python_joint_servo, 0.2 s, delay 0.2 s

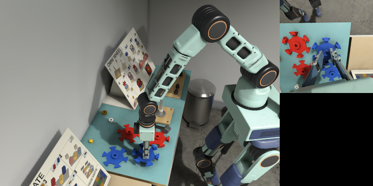R joints -13 42 -3 110 5 28 14, 486 84 55, 0 0 -100, 14 99 0, 27. Torso joints 409. Base. Camera 603 796 996, -10 -76 -65, -99 12 0
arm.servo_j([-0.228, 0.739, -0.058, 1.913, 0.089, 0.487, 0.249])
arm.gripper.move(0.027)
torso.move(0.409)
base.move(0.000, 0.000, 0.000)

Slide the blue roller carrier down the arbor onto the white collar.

arm.servo_j([-0.071, 0.567, -0.057, 2.061, 0.069, 0.515, 0.107])
arm.gripper.move(0.000)
